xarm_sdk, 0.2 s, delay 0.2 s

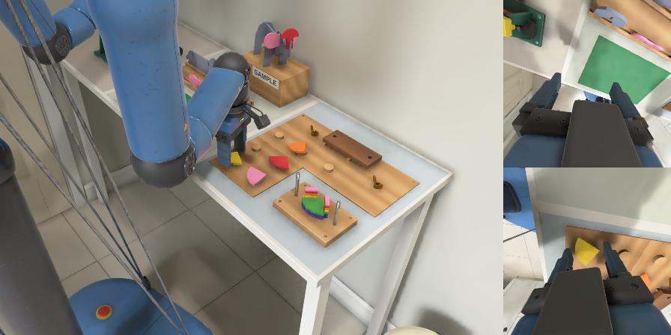R 391 -113 24, -1 0 -100, 99 12 -1, 59. L 506 308 140, 0 0 -100, 0 -100 0, 94. Base. Camera -284 -645 709, 62 44 -65, 59 -81 1
right.set_servo_cartesian([390.8, -112.7, 23.6, -179.6, -0.1, 97.0])
right.set_gripper_position(534)
left.set_servo_cartesian([506.2, 307.7, 139.7, -180.0, 0.0, 0.0])
left.set_gripper_position(850)
base.move(0.0, 0.0, 0.0)

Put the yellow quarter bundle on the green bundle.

right.set_servo_cartesian([391.3, -112.5, 21.6, -179.8, -0.1, 97.0])
right.set_gripper_position(389)
left.set_servo_cartesian([506.1, 307.8, 139.7, -180.0, 0.0, 0.0])
base.move(0.1, 0.1, 0.0)
